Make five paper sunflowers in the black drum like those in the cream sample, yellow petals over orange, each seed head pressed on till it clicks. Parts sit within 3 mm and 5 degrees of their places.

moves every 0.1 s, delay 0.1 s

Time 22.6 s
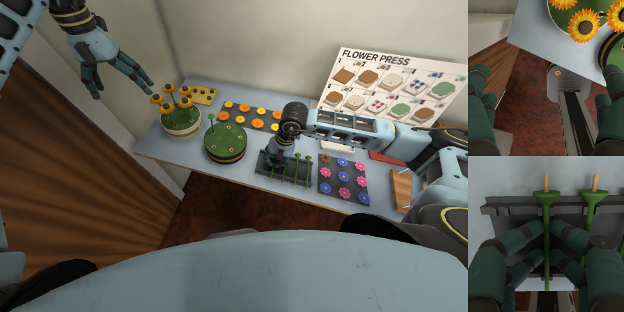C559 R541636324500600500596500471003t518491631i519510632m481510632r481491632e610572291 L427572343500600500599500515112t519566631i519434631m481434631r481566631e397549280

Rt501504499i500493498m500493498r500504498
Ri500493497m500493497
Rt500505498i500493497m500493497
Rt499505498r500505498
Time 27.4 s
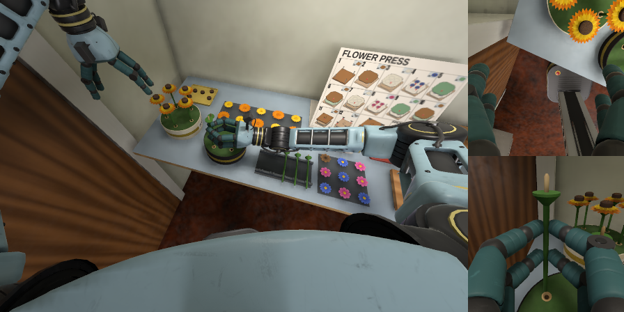C559 R484604333401499513513500599001t519492631i519509631m481508631r481491631e603574297 L427572343500600500599500515112t519566631i519434631m481434631r481566631e397549280

R500501500501500500500
R500503500502500500500
R501505499
R501506499
R501508499
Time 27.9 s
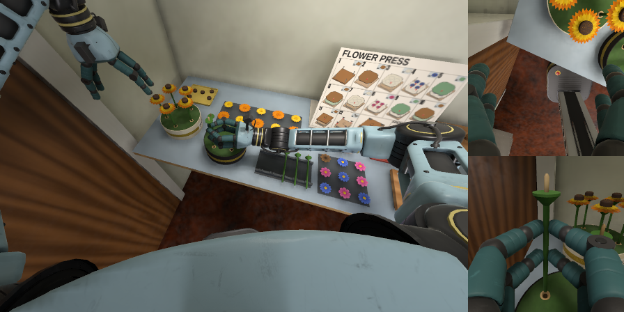C559 R484605333401499513513498599001t519492631i519509631m481508631r481491631e602574297 L427572343500600500599500515112t519566631i519434631m481434631r481566631e397549280

R500510499
R500513499
R500517499
R500520499
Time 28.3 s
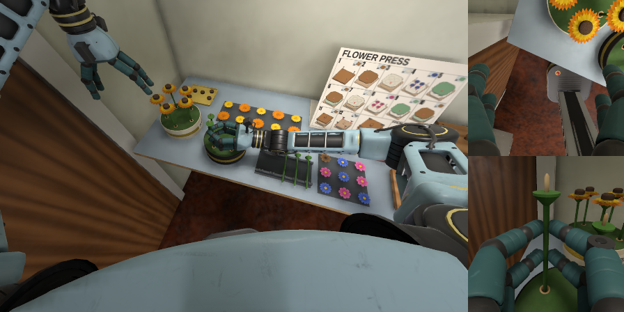C559 R484609333401499513513498599001t519492631i519509631m481508631r481491631e602575297 L427572343500600500599500515112t519566631i519434631m481434631r481566631e397549280

R500522499501501499500
R500520499
R501516499
R500510499500500500500
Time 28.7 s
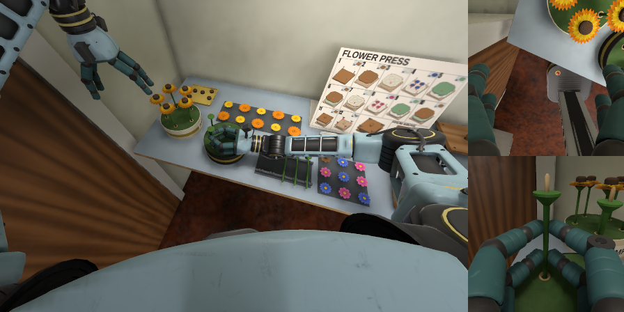C559 R484615333401499513513497599001t519492631i519509631m481508631r481491631e600579297 L427572343500600500599500515112t519566631i519434631m481434631r481566631e397549280

hold
hold
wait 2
Rt500500499i500499500m500499500r500501500
R501499499t500501500i500501500m500499500r500499500
